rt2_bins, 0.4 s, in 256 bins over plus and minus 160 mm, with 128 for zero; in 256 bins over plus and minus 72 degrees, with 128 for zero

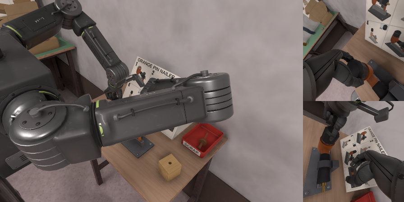R 482 -29 217, 1 0 -100, 64 77 1, 31, tips 12 18 104, 20 61 105, 5 61 105, -8 34 55, -18 33 50. L 434 120 198, -3 -22 -98, -14 -96 22, 54, tips 14 -7 105, 19 -73 106, 5 -74 105, -8 -36 47, -19 -35 43. Base. Camera 32 -501 795, 55 55 -63, 71 -70 1

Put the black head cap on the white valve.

0 128 128 128 128 128 128 159 128 128 128 128 128 128 128 128 128 128 128 128 128 128 128 128 128 126 128 128 96 133 128 128 128 128 128 128 128 128 128 128 128 128 128 128 128 128 128 128
